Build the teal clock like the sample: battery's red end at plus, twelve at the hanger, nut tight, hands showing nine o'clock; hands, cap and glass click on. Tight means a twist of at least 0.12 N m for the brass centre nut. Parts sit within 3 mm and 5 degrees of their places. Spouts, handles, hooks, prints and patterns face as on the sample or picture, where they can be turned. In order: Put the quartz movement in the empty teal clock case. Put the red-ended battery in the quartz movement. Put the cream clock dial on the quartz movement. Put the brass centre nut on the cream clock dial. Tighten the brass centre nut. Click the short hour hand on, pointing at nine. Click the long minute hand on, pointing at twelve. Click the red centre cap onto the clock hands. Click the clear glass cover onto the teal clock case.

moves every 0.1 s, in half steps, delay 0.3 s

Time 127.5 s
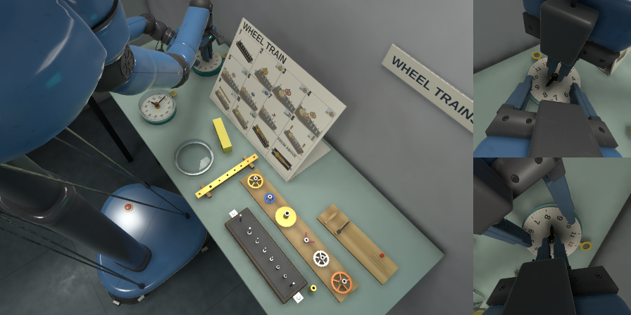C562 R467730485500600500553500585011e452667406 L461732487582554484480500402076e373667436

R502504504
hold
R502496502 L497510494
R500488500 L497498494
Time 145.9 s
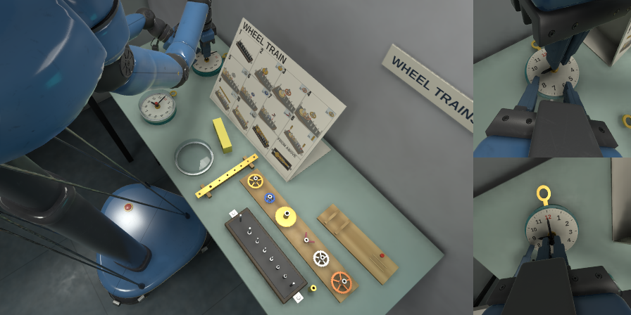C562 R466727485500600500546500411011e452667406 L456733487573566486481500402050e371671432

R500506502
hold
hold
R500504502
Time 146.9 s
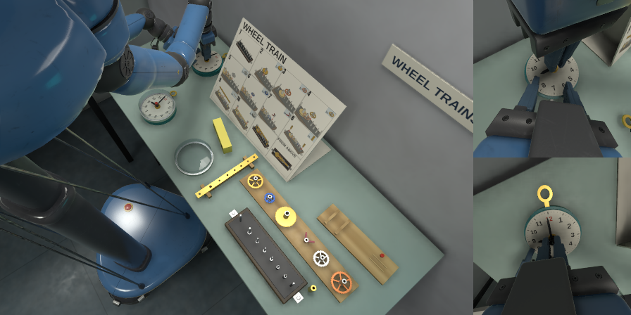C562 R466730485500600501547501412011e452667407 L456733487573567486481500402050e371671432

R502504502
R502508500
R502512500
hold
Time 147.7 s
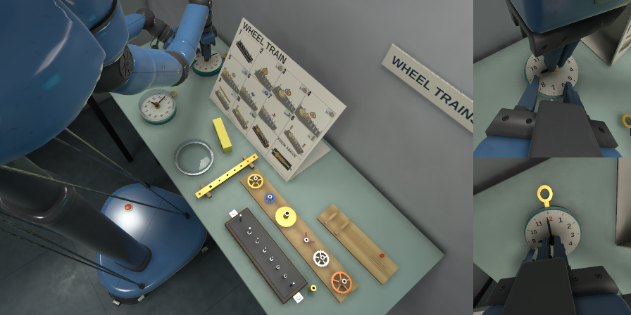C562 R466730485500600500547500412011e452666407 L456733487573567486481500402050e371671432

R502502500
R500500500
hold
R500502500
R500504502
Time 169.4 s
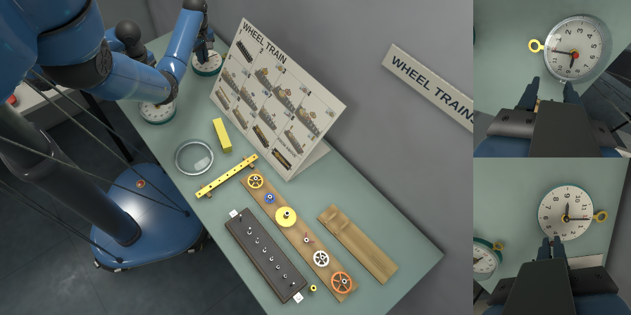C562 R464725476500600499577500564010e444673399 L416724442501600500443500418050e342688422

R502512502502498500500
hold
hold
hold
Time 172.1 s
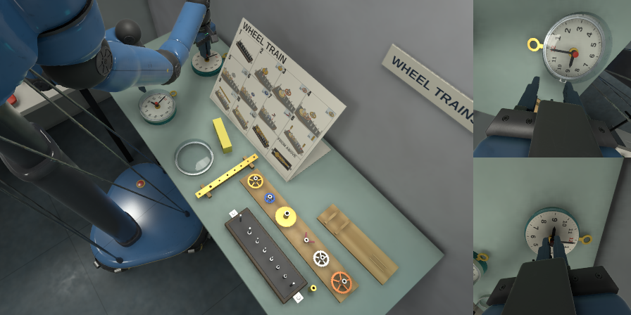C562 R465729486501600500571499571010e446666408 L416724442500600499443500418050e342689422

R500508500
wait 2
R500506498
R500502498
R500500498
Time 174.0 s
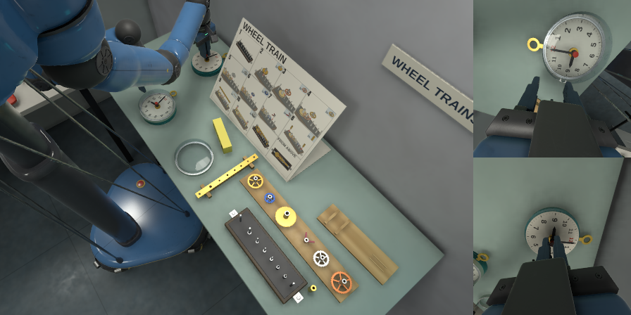C562 R465729486501600500571499571010e446666408 L416724442500600499443500418050e342688422

R502502502
R500500504
R499500504
R498500502500500500500
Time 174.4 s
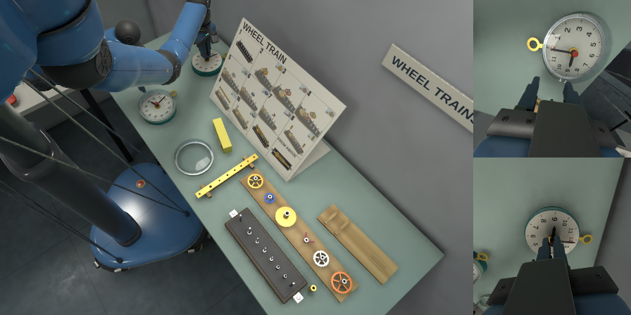C562 R466729486501600500571500571010e446666408 L416724442500600499443500418050e342688422

R498502500
R498504500
R500504500
hold
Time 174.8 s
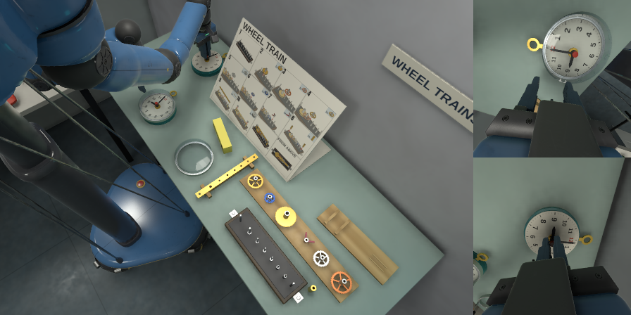C562 R465729486501600500571500571010e446665409 L416724442500600499443500418050e342688422

hold
R500510500
R498516500
R498522500
R498528500
hold
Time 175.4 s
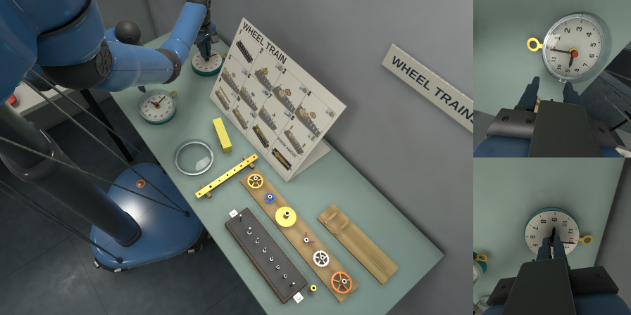C562 R465730486501600500571500571010e446665409 L416724442500600500443500418050e342688422

R500526498
hold
hold
R498516500
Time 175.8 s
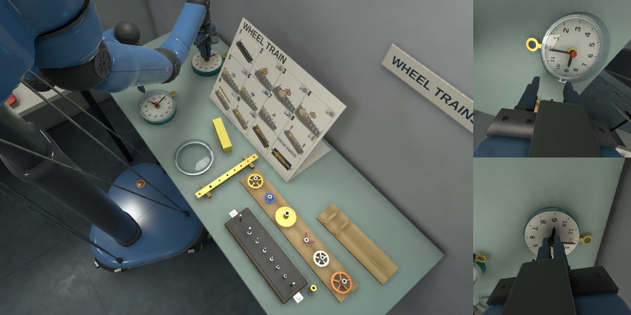C562 R465730486501600500571499570010e446665409 L416723442500600500443500418050e342688422

R498508500
R498502500
R498496500
hold
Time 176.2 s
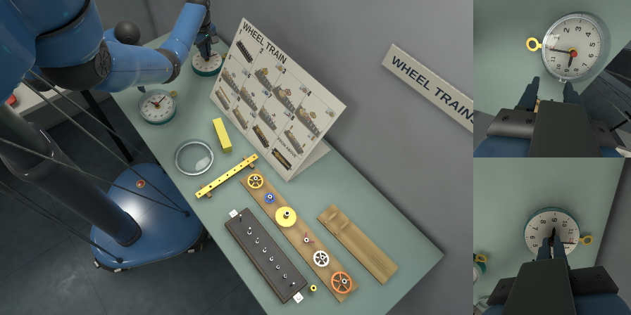C562 R465730486501600500571499570010e446665409 L416724442500600500443500418050e342689422

hold
hold
hold
hold
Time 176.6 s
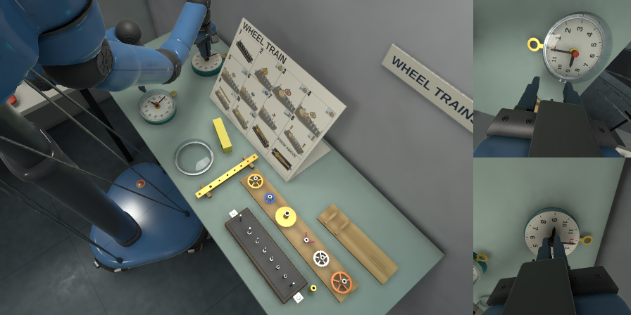C562 R465730486501600500571500571010e446666409 L416724442500600499443500418050e342689422

R500502500500500500516
hold
hold
R500500500
hold
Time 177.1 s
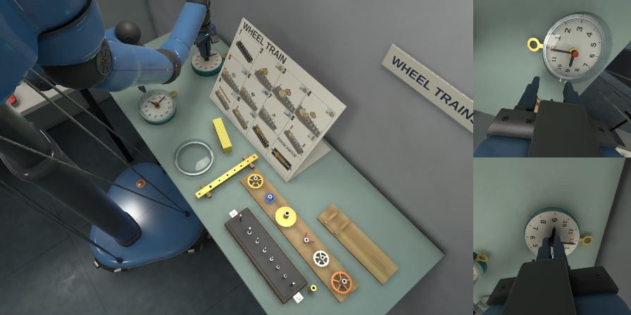C562 R465730486500600500571500571010e446666409 L416724442500600499443500418050e342688422

hold
hold
hold
R500488498
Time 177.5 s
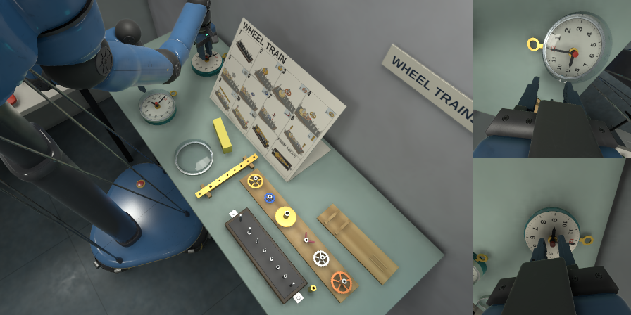C562 R465730486500600500571500571026e446666409 L416724442500600499443500418050e342688422

R499476494500500500524
R495474472500502500500
R489478447500504500500
R484486421500506500500
R482494405498508500500
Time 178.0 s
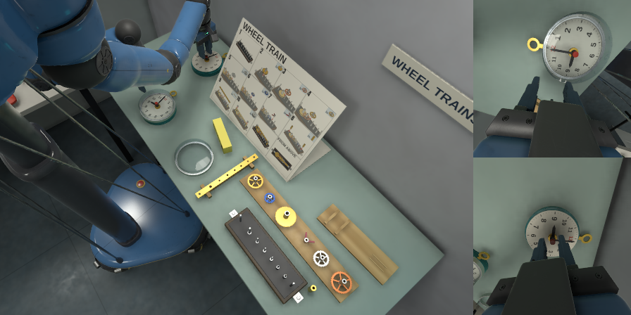C562 R465727486501600500571500571026e446666408 L416724442500600499443500418050e342688422

R482500399498508500500
R484502399500506500500
R492502400500508500500
R500500401498508502500
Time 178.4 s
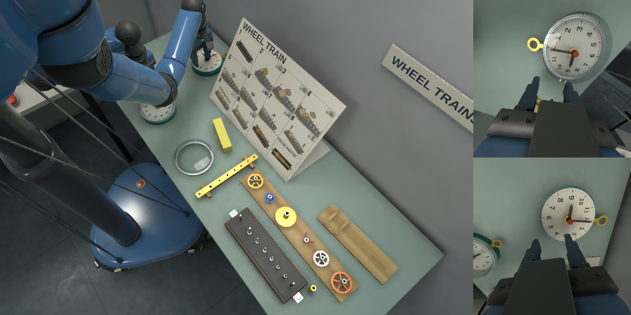C562 R462724470501600500574500567050e442677394 L416724442500600499443500418050e342689422

R510500402498506502500
R517500409498506500500
R517498425498506500500
R513498442498506500500
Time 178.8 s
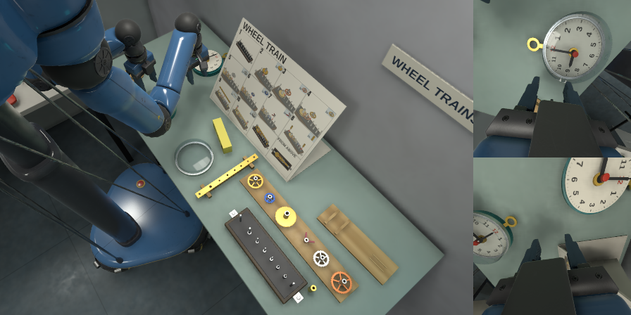C562 R461724448500600500577500563050e438686374 L416724442500600499443500418050e342688422

R509500461
R505500477
R503500490
hold
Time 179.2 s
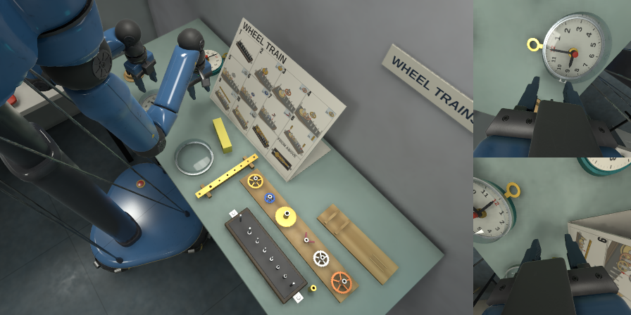C562 R464723431500600500580500560050e435688361 L416724442500600499443500418050e342688422

hold
B500500499
B499500490
B496501474
R500500498 B494501456
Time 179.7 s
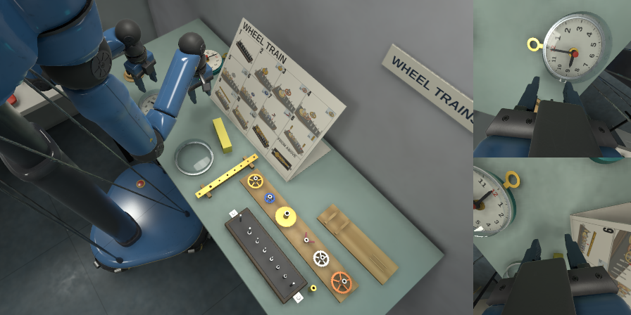C562 R465724428500600500580500559050e435689359 L416724442500600499443500418050e342688422

L500498498502500500500 B492502444
B491502440
B492501442
L498500500 B493501450
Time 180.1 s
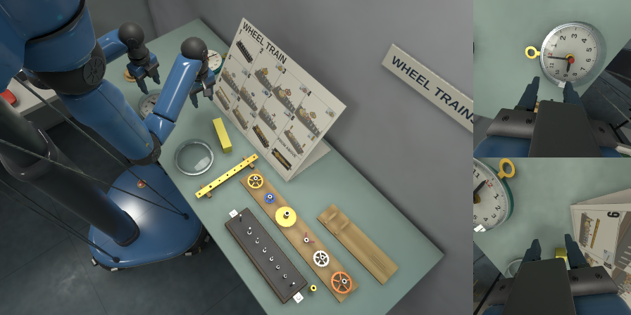C562 R468724421500600499585501553050e432689354 L420724439500600499437499422050e345688424

B495501464
B498501482
hold
hold
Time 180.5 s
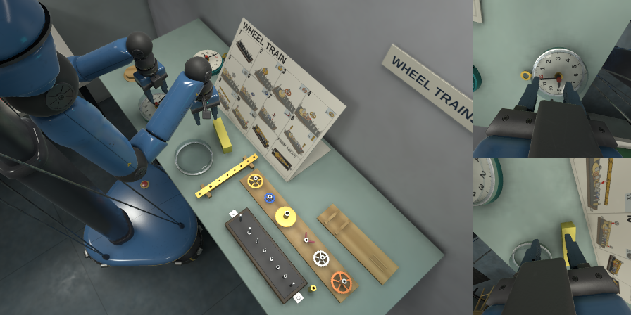C562 R471724402500600500593500538050e425689342 L427723428500600500425500434050e351688427

hold
hold
hold
R497500488 L507500489500504500500
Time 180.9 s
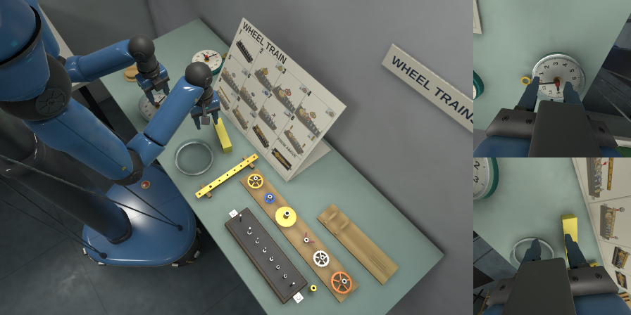C562 R472724400500600500594500535050e424689341 L429724427500600500423500436050e352688427

R495500476500502500500 L519500477500508500500
R494500454500504500500 L535500457500516500500
R492500434500506500500 L551500439500524500500
R488502417500506500500 L561500426500528500500
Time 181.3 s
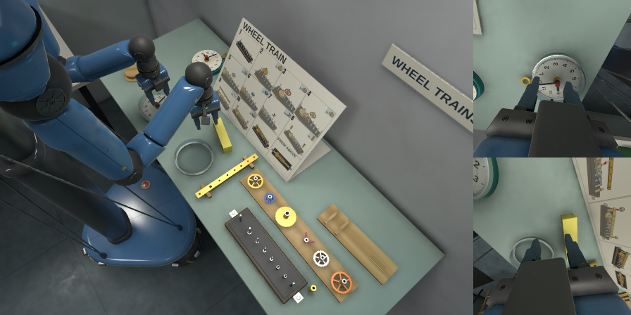C562 R472724399500600500594500535050e423689340 L429724426500600500422500437050e353689428

R487502407500506500500 L567500419500530500500
R486500405500506500500 L566500417500530500500
R487500407498508500500 L563502424500528500500
R487502411498508500500 L551506437498524500500
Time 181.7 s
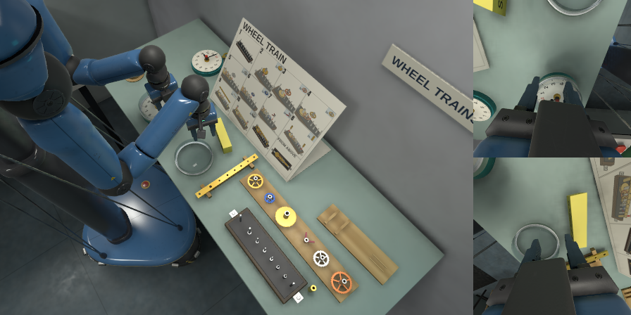C562 R470724386500600500595500531050e416689332 L440724414500600500413500451050e365689427

R488502417500506498500 L539512455498520498500
R488508435500504498500 L521516475500514498500
R490514455498504500500 L505516491
R497516476 L500510500498502500500
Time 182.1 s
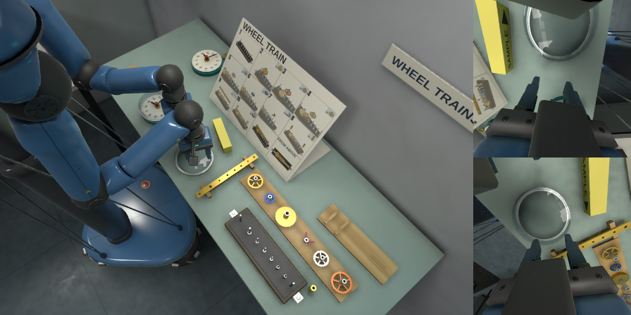C562 R467724365499600500597501526050e403688324 L453725397499600501405500470050e380688422

R501516492
R502510498
R500504500
L500500500
